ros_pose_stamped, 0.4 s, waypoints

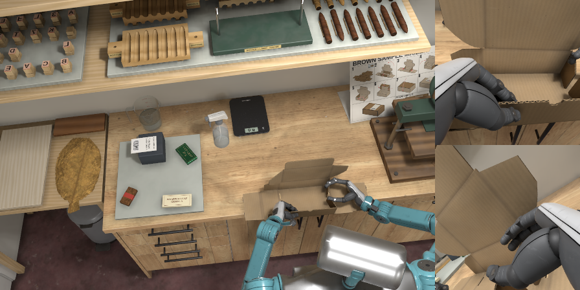R 488 -96 79, 3 100 -9, 99 -1 15, 37, tips 18 22 124, 21 73 125, 4 74 126. L 424 53 55, 7 -71 -71, -98 -18 9, 0, tips 15 -40 124, 22 -51 125, 5 -55 125. Base. Camera -240 290 1676, 54 2 -84, -8 -99 -8
right_pose: {position: {x: 0.4879, y: -0.0957, z: 0.0794}, orientation: {x: -0.490, y: -0.553, z: -0.517, w: 0.433}}
right_gripper: {position: 0.0368}
right_thumb: {thumb_x: 0.0176, thumb_y: 0.0218, thumb_z: 0.1239}
right_index: {index_x: 0.0211, index_y: 0.0728, index_z: 0.1251}
right_middle: {middle_x: 0.0039, middle_y: 0.0743, middle_z: 0.1256}
left_pose: {position: {x: 0.4241, y: 0.0529, z: 0.0555}, orientation: {x: 0.719, y: -0.579, z: 0.268, w: 0.275}}
left_gripper: {position: 0.0000}
left_thumb: {thumb_x: 0.0148, thumb_y: -0.0404, thumb_z: 0.1243}
left_index: {index_x: 0.0216, index_y: -0.0508, index_z: 0.1252}
left_middle: {middle_x: 0.0046, middle_y: -0.0555, middle_z: 0.1252}
base: {forward: 0.0000, left: 0.0000, turn_left: 0.000}

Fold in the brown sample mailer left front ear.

right_pose: {position: {x: 0.4871, y: -0.0956, z: 0.0678}, orientation: {x: -0.487, y: -0.561, z: -0.519, w: 0.424}}
right_gripper: {position: 0.0410}
right_thumb: {thumb_x: 0.0079, thumb_y: 0.0179, thumb_z: 0.1240}
right_index: {index_x: 0.0210, index_y: 0.0720, index_z: 0.1250}
right_middle: {middle_x: 0.0010, middle_y: 0.0750, middle_z: 0.1256}
left_pose: {position: {x: 0.4251, y: 0.0561, z: 0.0555}, orientation: {x: 0.714, y: -0.586, z: 0.267, w: 0.276}}
left_thumb: {thumb_x: 0.0147, thumb_y: -0.0384, thumb_z: 0.1244}
left_index: {index_x: 0.0220, index_y: -0.0525, index_z: 0.1255}
left_middle: {middle_x: 0.0046, middle_y: -0.0568, middle_z: 0.1254}
base: {forward: 0.0000, left: 0.0002, turn_left: 0.000}
